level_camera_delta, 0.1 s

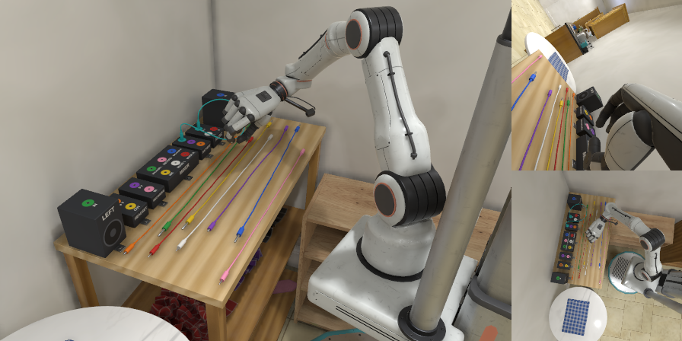R -65 627 1113, -58 81 -7, -48 -42 -77, 10, tips 25 44 155, 25 89 157, 9 61 105, -14 57 94, -30 55 85. Base. Camera 1620, 0 55 84, 100 -1 0

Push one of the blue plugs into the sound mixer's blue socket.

R504528457483517479501t500500500i500500500m500500500r500500499l500500500 B500500500
